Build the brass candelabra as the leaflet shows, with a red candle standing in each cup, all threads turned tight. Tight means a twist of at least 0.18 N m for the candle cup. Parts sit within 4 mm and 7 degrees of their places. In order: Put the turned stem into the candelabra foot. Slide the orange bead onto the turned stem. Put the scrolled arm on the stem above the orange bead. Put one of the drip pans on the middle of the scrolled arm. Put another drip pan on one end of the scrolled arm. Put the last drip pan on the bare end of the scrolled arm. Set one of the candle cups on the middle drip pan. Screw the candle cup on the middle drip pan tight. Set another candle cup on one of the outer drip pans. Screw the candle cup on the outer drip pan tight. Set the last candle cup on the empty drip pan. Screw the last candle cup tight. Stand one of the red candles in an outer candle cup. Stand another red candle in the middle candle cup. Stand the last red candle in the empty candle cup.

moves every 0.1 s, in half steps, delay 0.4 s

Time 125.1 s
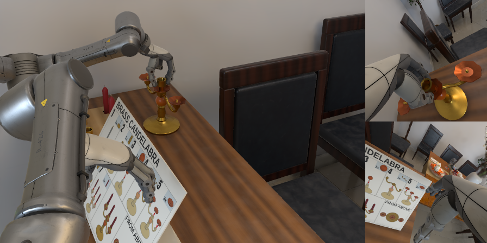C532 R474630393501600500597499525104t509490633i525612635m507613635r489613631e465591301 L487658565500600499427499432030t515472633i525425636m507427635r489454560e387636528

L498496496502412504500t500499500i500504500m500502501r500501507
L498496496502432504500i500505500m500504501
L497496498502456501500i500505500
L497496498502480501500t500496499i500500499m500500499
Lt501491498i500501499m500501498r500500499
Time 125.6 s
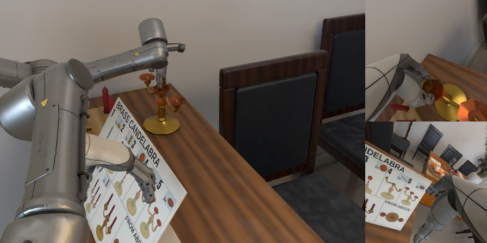C532 R474630393501600500597499525104t509490633i525612635m507613635r489613631e465591301 L487658565501600499511499401033t515474634i525425636m507426635r489456564e408634514

Lt501492498m500500499r500500497
Lt501493499
L497496501500512500500t500492499i499502500m500501500r500500497
L497496501500530500500t501491498i499503499r500500497e473518520
L496498502498554499500t501490498i499504499m500502499r500500497
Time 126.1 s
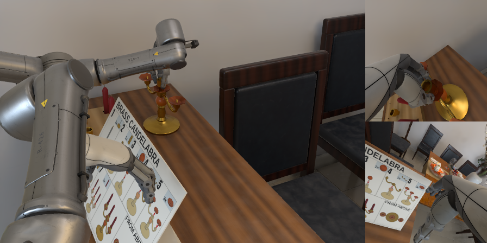C532 R474630393501600500597499525104t509490633i525612635m507613635r489613631e465591301 L487658565500600500544500410028t515473634i526429635m507429635r489457571e418626507

L496498502498578499500t501489498i500505499r500499497
L496498502499594497500t501489497m500502499r500499497
L497498501501600498500t500489497r500499497
L497498501500602500500t501488497i499506498m500503499r500499497e420512553
L499498502498600499500t500488498m500503500
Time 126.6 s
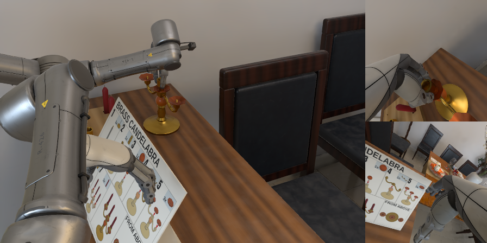C532 R474630393500600501597499525104t509490633i525612635m507613635r489613631e465591301 L488658565500600500524500403026t515472634i525429635m507430634r489457566e412631512

L500498500498600499500t500489498r500499498
L499498497498600499500t500489498r500498499
L499498497497602498500t500489497
L498498496498602496500t500490497i499508498
L499498494499600497500t500490497
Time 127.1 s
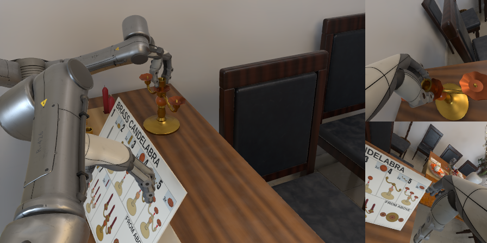C532 R474630393501600501597499525104t509490633i525612635m507613635r489613631e465591301 L487658565499600500439500421024t515470634i525429635m507431634r489455561e391637525

L497498493498600499500t499491498
L498496492498590499500t499491498i500510498
L498496492497570498500t499491498
L495494492498544499500t499491498
L495494492t499491498i499508498
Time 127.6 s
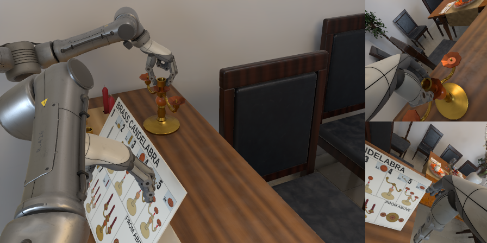C532 R474630393501600500597499525104t509490633i525612635m507613635r489613631e465591301 L488658566499600501400499500023t515469634i525427635m506431634r489453560e384627535

Lt499491498i499509498
Lt499491498
Lt499491498
L496496495500500500500t499491498
Lt499491498
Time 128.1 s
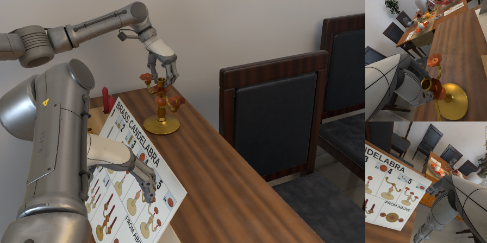C532 R474630393501600500597499525104t509490633i525612635m507613635r489613631e465591301 L488658565500600500414500550024t515469634i526428635m506431634r489453560e394617535

Lt499491498
Lt498491498
Lt499495499i499506499m500502499
L495496492500504500500t500499500i500501500m500501500
Lt500501500i500499500m500499500
L495496492
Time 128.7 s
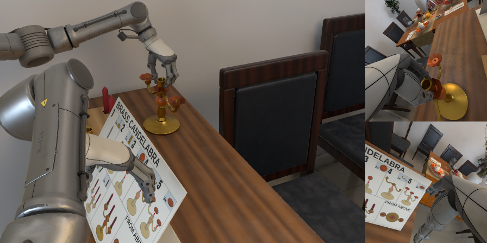C532 R474630393501600500597499525104t509490633i525612635m507613635r489613631e465591301 L488658565500600500413500550024t515469634i526428636m506431635r489453560e394617534

L495496492500502500500t500501500i500499500m500499500
Lt500501500i500499500m500499500
Lt500503500i500497500m500498500
Li500498500
Lm500498499
Lr500501502
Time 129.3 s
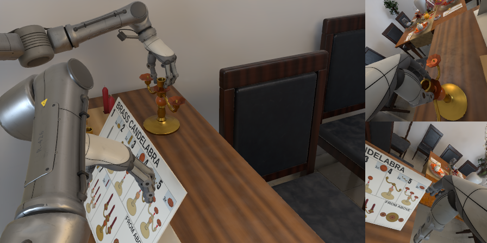C532 R474630393501600500597499525104t509490633i525612635m507613635r489613631e465591301 L488658565500600500414500551028t515471634i526426636m506428635r489453560e394617534

Lm501499500r500502505
L499498497500482500500m501499501r500501506
L499498497500460500500r500501506
L497498498500432500500i500501500r500501505
L497496498500406500500r500502504
L498496496501394498500r500501503
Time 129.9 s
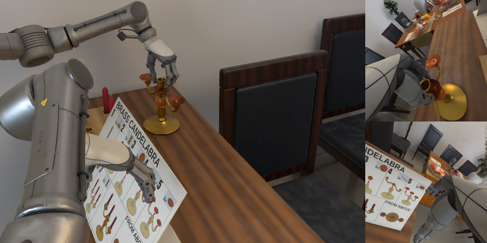C532 R474630393501600500597499525104t509490633i525612635m507613635r489613631e465591301 L488658565500600500414500551033t515474634i526424636m506425634r489454562e394617534

L499498494501394498500t500499500i500502500m500501500r500501502e497554472
L500498496501412498500t501495500i500506500m500505500
L502500497501434498500i500506500m500505500
L499498497503462499500t501495500i500507500m500505500
L498498496502486501500t500497499i500503499m500501499
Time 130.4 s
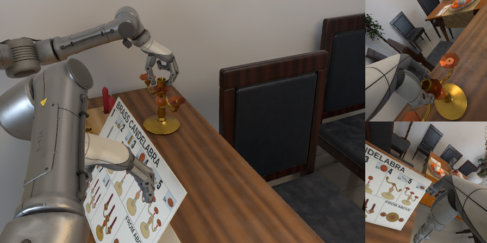C532 R474630393501600500597499525104t509490633i525612635m507613635r489613631e465591301 L488658565499600500401499485033t515474634i526425636m507425635r489456570e382628535

L498500499501508503500t502484495i499508497m500507497r500500498
L498502499502524501500t503472491i497514495m499513495r500500497
L498500496500542500500t504466487i497516494m499515494r500500497
L498500496500556500500t503467488i497516495m499513495r500500497
L498502499500564500500t503468488i498517494m500513494r500500497
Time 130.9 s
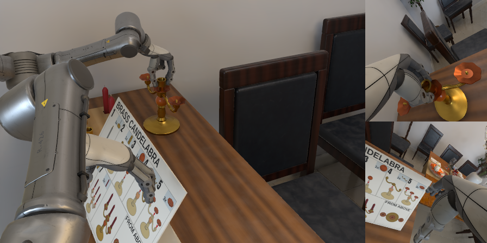C532 R474630393501600500597499525104t509490633i525612635m507613635r489613631e465591301 L488658565501600500421501438027t515472635i526430636m507429636r489457571e385635530

L498502499500566500500t503469488r500500497
L499502497500568500500t503469488r500499497
L499502497498568499500t503469488m500513495r500499497
L499502497497568501500t503469488r500499497
L500502496499566502500t503469488r500499497
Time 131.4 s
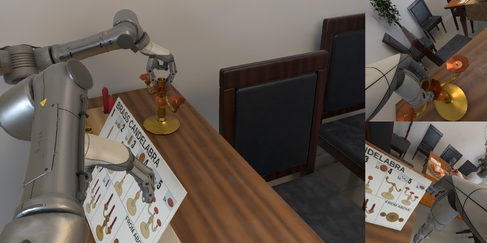C532 R474630393501600500597499525104t509490633i525612635m507613635r489613631e465591301 L488658564500600501403500475022t515469634i525430635m506431635r489457567e382631534

L499500494500556500500t503469488
L499500494500544500500t502473490i497515495m500510496r500499499
L499500494500526500500t501488497i499506498m500504498
Lt500501500i501500500m501500500r500501501
Li501500500m501499500
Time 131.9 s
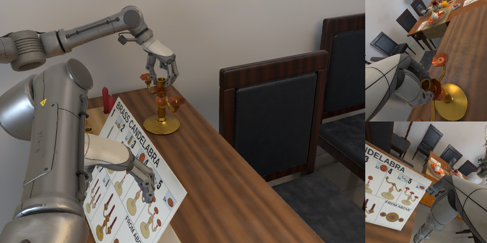C532 R474630393501600500597499525104t509490633i525612635m507613635r489613631e465591301 L488659565500600500406500534022t515469634i526430635m506432634r489455562e389620536

L497500493i500499500m500498500
Lt500499500m500498500
Lt500500499i500497500m500497500
Lt499504500i500494500m500493501r500500502
Lt499506500i500494500m501491501r500501505
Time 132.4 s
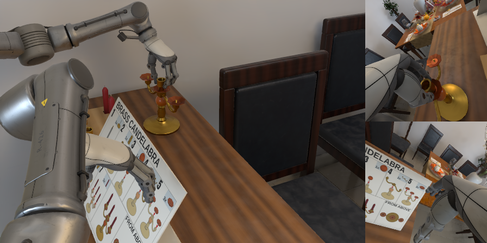C532 R474630393501600500597499525104t509490633i525612635m507613635r489613631e465591301 L488659565501600500415501552026t515472634i527429635m506432634r489456562e394616535

Lm501494501r500501506
Lt500502500i499498500r500500506
Lr500500504
Lt500499500r500500503
hold
